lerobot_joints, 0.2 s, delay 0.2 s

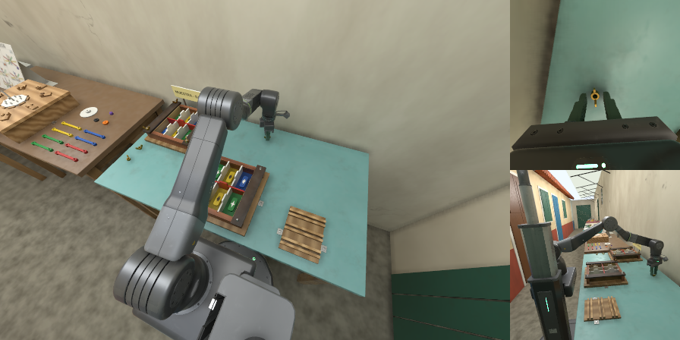R joints 86 76 33 0 71 70, 47 -733 23, 0 0 -100, -41 91 0, 30. Torso joints 501. Base. Head -68 56. Camera -144 -70 710, 21 -52 -83, -93 -37 0
{"j1.pos": 85.9, "j2.pos": 76.0, "j3.pos": 33.2, "j4.pos": 0.1, "j5.pos": 71.0, "j6.pos": 69.6, "grip.pos": 28, "t1.pos": 500.8, "forward.pos": 0.0, "left.pos": 0.0, "turn_left.pos": 0.0, "pan.pos": -68.3, "tilt.pos": 56.1}

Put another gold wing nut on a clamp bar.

{"j1.pos": 86.0, "j2.pos": 76.7, "j3.pos": 33.0, "j4.pos": 0.1, "j5.pos": 70.5, "j6.pos": 70.1, "grip.pos": 0, "t1.pos": 500.9, "forward.pos": 0.0, "left.pos": 0.0, "turn_left.pos": 0.0, "pan.pos": -68.3, "tilt.pos": 56.0}
